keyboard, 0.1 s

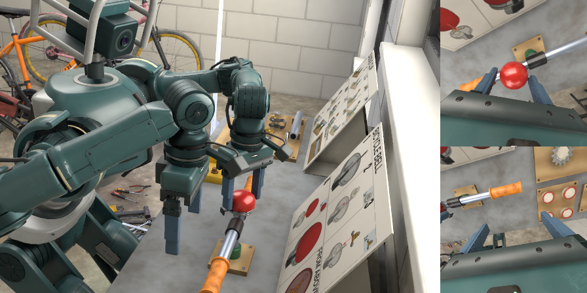R -28 472 687, 0 100 0, -23 0 -97, 110. L 79 540 894, 0 100 0, -78 0 -63, 66. Base. Camera 656, 3 43 90, 100 -6 0

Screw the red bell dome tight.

L> f1 q4
